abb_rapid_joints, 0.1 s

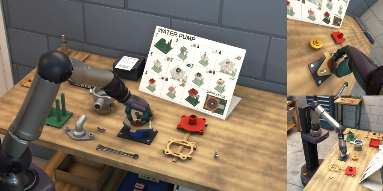R joints 36 27 39 105 -67 40 85, 566 -99 70, 0 0 -100, 76 -65 0, 28, tips 15 26 124, 24 68 125, 6 69 125, -10 40 66, -22 39 60. Torso joints 600. Base. Camera -594 -1039 1187, 65 51 -56, 63 -78 2
MoveAbsJ [36.4,26.7,38.9,105.3,-67.5,40.0,84.8], vmax, fine, tool0;
g_MoveTo 27.7;
Set_thumb [15.2,25.8,124.0];
Set_index [23.7,68.3,125.3];
Set_middle [6.4,68.8,125.1];
Set_ring [-9.8,40.1,66.3];
Set_little [-21.6,39.1,60.0];
Set_torso [599.8];
Set_base [0.0,0.0,0.0];

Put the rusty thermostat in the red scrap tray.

g_MoveTo 26.3;
Set_thumb [15.4,27.0,124.0];
Set_index [23.7,65.9,125.3];
Set_middle [6.6,66.0,125.1];
Set_ring [-9.8,40.1,66.5];
Set_little [-21.4,39.2,60.1];
Set_base [-0.2,-0.1,0.0];
